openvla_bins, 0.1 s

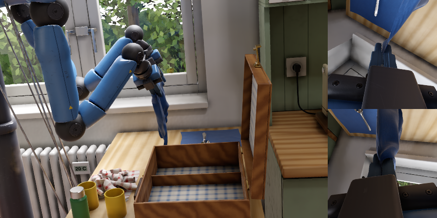R -24 -60 1591, 36 57 74, -92 34 19, 6. L -8 -123 1775, 50 80 33, -86 49 11, 6. Base. Camera 659, -10 -95 -28

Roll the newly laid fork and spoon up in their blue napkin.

128 128 128 128 128 128 1 128 128 128 128 128 128 1 128 128 128
